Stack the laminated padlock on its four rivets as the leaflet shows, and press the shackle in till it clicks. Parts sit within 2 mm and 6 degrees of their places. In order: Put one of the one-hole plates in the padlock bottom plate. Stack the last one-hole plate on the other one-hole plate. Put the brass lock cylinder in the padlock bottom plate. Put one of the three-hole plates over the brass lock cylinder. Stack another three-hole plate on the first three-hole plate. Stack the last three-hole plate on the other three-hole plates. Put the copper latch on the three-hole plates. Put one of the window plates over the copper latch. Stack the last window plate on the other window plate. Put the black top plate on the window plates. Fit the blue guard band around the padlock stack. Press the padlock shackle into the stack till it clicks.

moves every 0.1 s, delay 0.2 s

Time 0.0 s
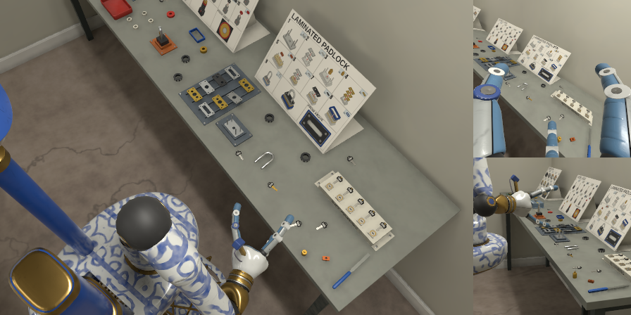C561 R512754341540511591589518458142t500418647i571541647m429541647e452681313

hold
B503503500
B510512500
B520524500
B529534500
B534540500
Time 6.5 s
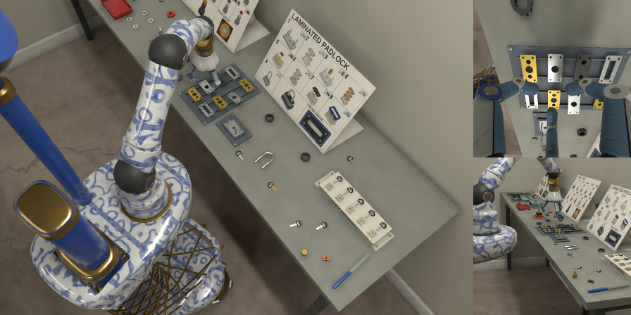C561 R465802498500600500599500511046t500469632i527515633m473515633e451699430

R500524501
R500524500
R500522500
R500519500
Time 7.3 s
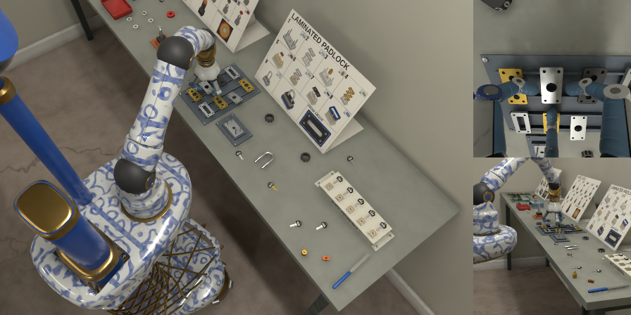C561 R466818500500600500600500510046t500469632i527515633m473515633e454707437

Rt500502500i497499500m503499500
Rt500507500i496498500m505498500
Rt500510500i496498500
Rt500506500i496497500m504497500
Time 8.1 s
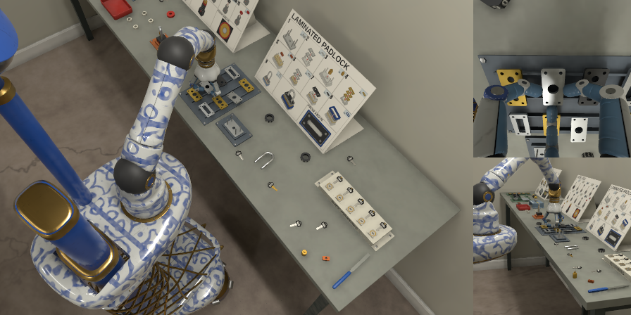C561 R466819500500600500600500510035t500475633i523514633m479512633e454707437

Rt500503499m503499499
hold
hold
R500495500
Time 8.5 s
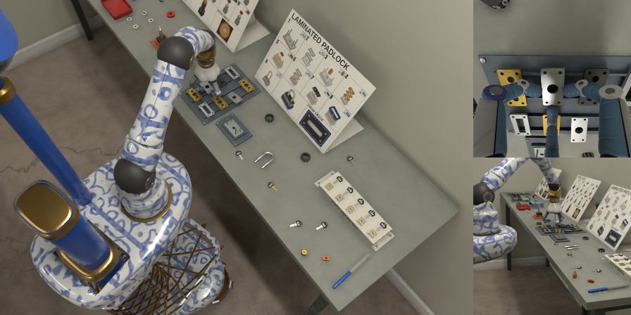C561 R466819500500600500600500510034t500475632i522513633m480512632e454707437

R501489498
R505477490
R510468480500501501500m501499500
R517466468t500502499m500499500
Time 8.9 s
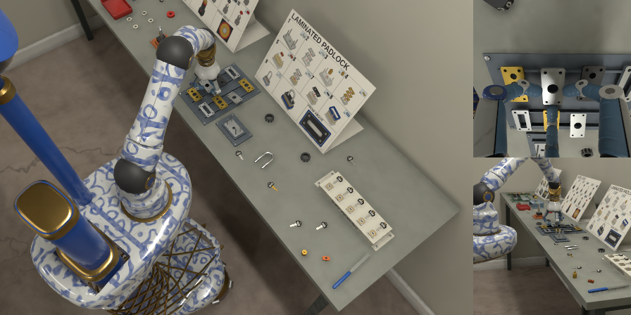C561 R466816499500600500600500510033t500475633i522513633m480511632e454706436

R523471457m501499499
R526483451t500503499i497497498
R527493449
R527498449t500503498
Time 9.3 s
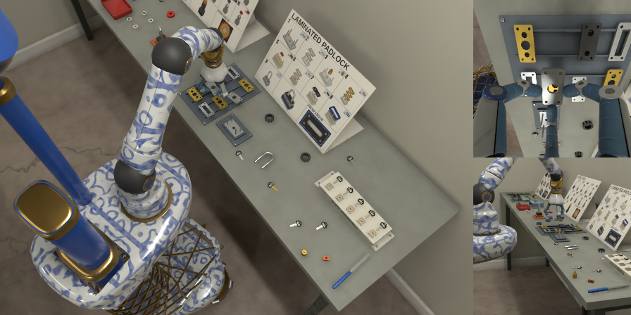C561 R474803484500600501600500509033t500475633i522513633m480511632e454695423

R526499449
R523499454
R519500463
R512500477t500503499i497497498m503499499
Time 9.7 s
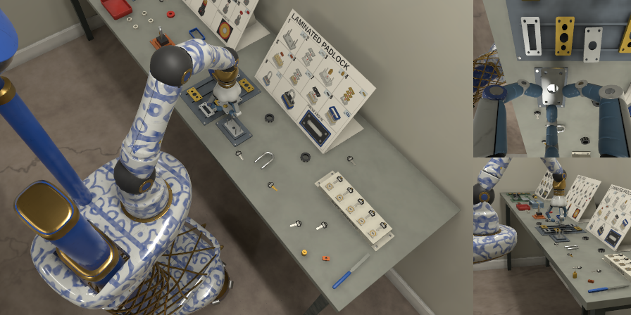C561 R486802462500600501600500509033t500475633i522513632m480511632e456688410

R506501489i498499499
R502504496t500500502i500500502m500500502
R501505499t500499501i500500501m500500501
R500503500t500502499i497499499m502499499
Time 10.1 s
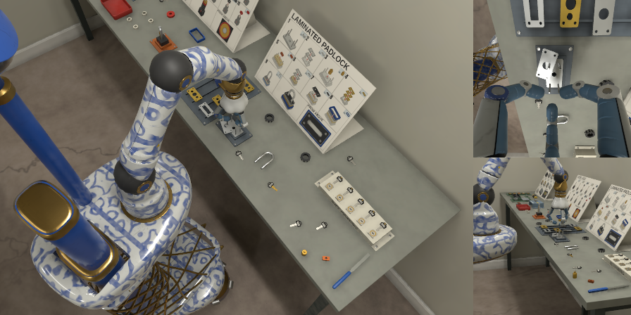C561 R491803454500600500600500509026t500478632i519510631m482510631e457686405

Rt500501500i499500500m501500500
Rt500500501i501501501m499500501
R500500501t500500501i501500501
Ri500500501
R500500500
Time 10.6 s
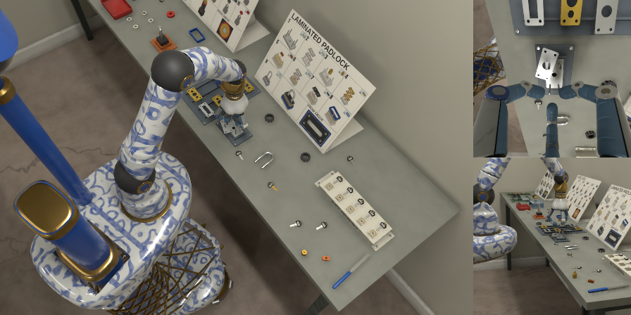C561 R491804454500600500600500509025t500479632i518510632m483510632e457686406

Rt500499500i501501500m499501500
R499500500500502500500t500493500i506504500m494504500
R497500501500505500500t500490500i509505500m492505500
R494500502500511500500i507504500m493504500
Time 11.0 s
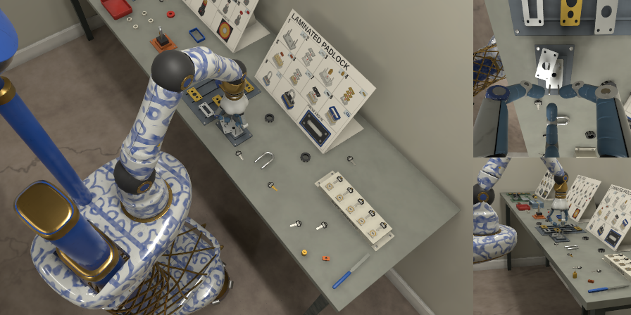C561 R490804454500600500600500507030t500477633i520512632m480511633e457686406

R490500502500519500500
R488504502500521499500
R489509502500519499500
R493510501500512500500
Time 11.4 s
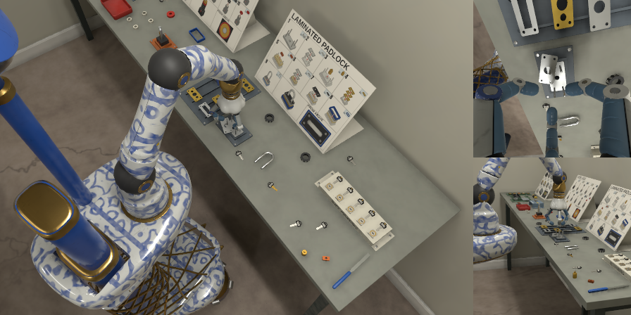C561 R487804455500600500599500488045t500469632i526515632m474515633e455686407

R498507501500505500500
R499504500
hold
hold
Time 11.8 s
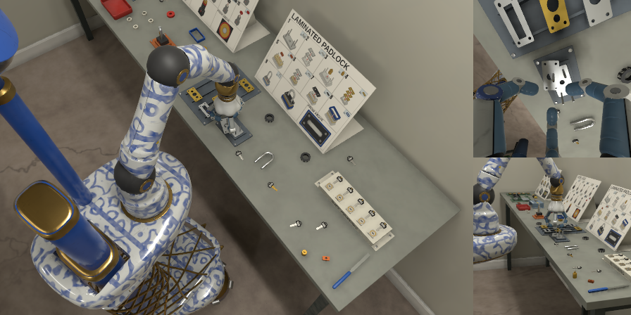C561 R485808455500600500596500473046t500469633i527515632m473515633e454687410

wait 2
R500503499
R500507499
R499514499
R499520499
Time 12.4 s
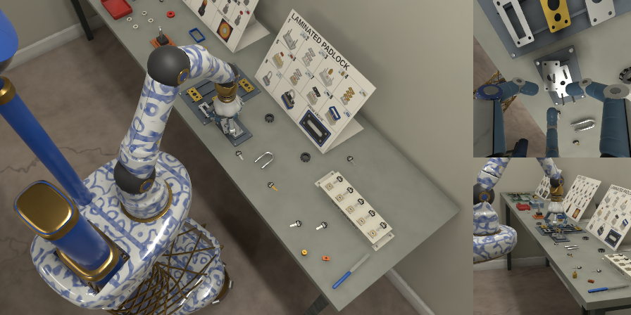C561 R485809455500600500596500473046t500469633i527515632m473515633e454687410

R500520499
R500517499
R500510500
R500504500
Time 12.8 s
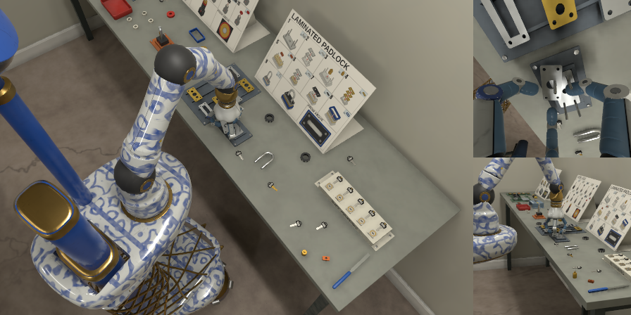C561 R485817455500600500596500473046t500469633i527515632m473515633e457690413

hold
hold
hold
Rt500504500i496497500m505498500
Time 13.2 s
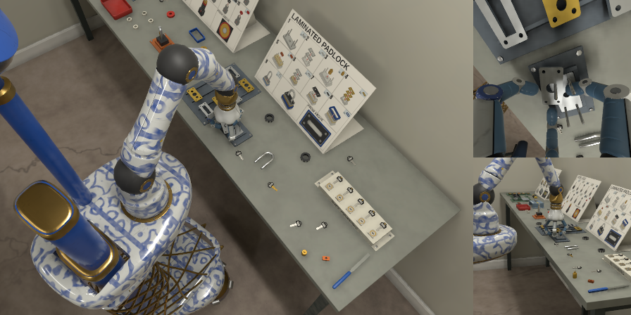C561 R485819455500600500596500473046t500469633i527515632m473515633e458691415

Rt500510500i492495500
Ri496498500m504497500
Rt500501500i496498500m504497500
Ri499499499m501499499
Rt500501498i496496498m503499498
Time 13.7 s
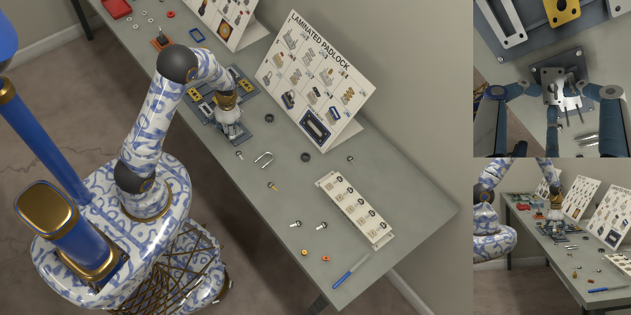C561 R484819455500600500596500473035t500475633i523514633m478513633e458691415

Rt500503498m502499498
Rm502499499
R500500500
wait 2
R500499501
R501497501
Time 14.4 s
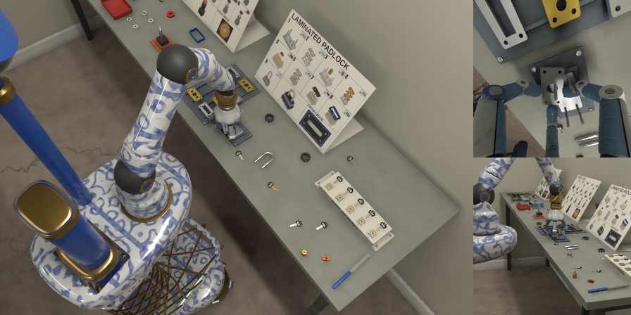C561 R485819455500600500596500473033t500474633i522513633m481511631e458691415

R501494501
R501490501
R501484501
R501479500
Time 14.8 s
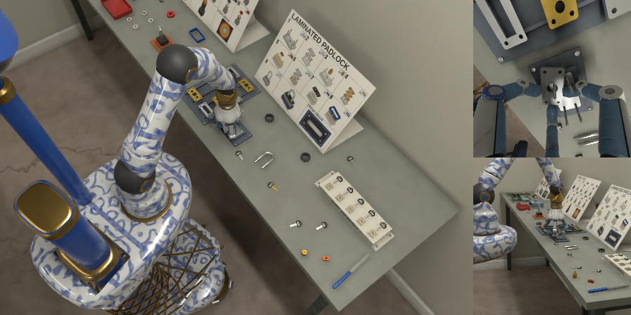C561 R485818455500600500596500473033t500474633i522513633m481511631e458691414

R501476499
R501477499500499501500
R505483499500494501500
R509490498500488501500
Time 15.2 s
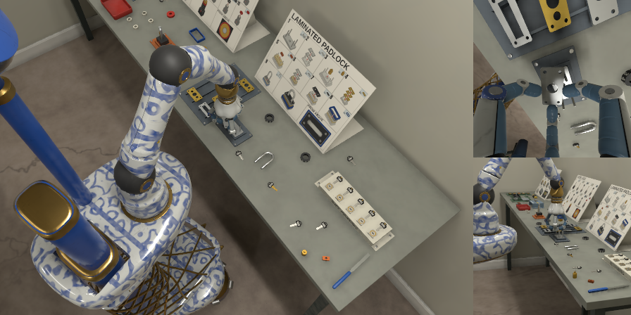C561 R485809455500600500596500473033t500474633i522513633m481511631e454687410

R513496497500483500500
R515499496500480500500
R512500497500484500500
R508500498500490500500
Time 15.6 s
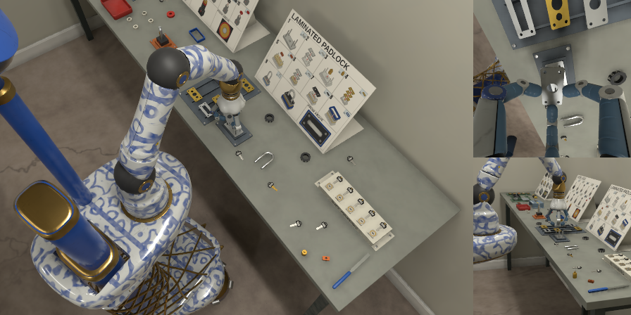C561 R489804454500600500599500489033t500474633i522513633m481511631e455686407

Rt500503499i497496498m501498499
hold
hold
Rt500502499i498497499m500499500
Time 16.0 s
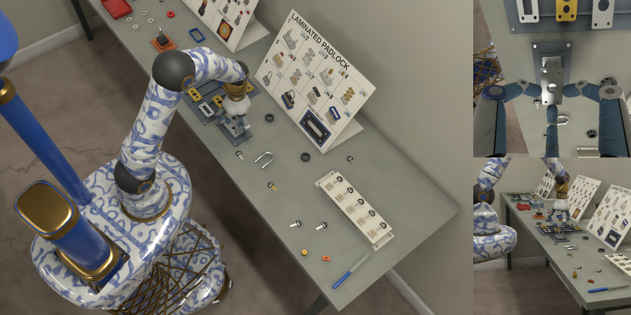C561 R492804453500600500600500506033t500474633i522513633m481511631e457687406

hold
Rm501500500
Rm501501500
hold
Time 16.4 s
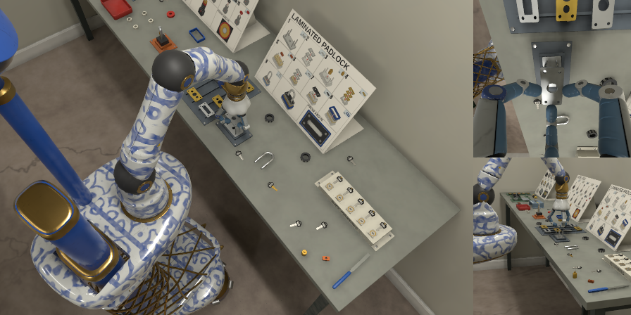C561 R492804453500600500600500506033t500474633i522513633m480510631e457687406

hold
R500502500500499500500
R500505499501498500500
R500509499501497500500i497496498
